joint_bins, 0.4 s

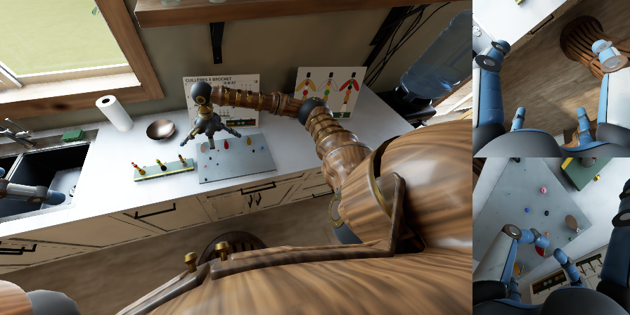R joints 33 70 -87 107 71 -98 77, 626 -55 107, 0 0 -100, 99 -10 0, 20, tips 0 -20 163, 146 0 157, 0 20 163, -145 0 159. L joints 100 101 -38 144 -39 107 -24, 265 360 485, 0 0 -100, 15 -99 0, 195, tips 0 110 179, 110 0 179, 0 -110 179, -110 0 179. Torso joints 428. Base. Camera 102 -20 749, 52 -17 -84, -30 -95 0

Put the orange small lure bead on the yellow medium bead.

138 123 121 129 121 132 120 25 128 128 128 128 128 128 128 128 128 128 128 128 128 128 127 129 127 128 128 255 128 128 128 128 128 128 128 128 128 128 128 128 129 128 128 128
